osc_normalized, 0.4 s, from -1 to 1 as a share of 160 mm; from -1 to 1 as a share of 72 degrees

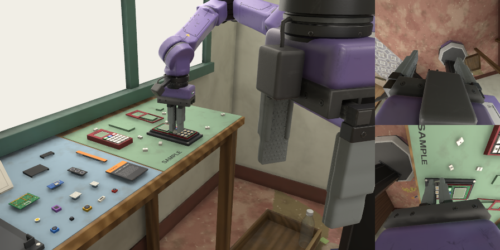R 398 -301 54, 0 0 -100, 79 -61 0, 13. L 462 362 275, 0 0 -100, 0 -100 0, 94. Base. Camera 640 590 432, -27 -89 -37, -96 29 1

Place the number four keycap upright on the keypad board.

[-0.050, -0.096, -0.001, 0.004, 0.001, 0.557, 0.78, 0.000, 0.000, 0.000, 0.000, 0.000, 0.000, -1.00, 0.000, 0.000, 0.000]
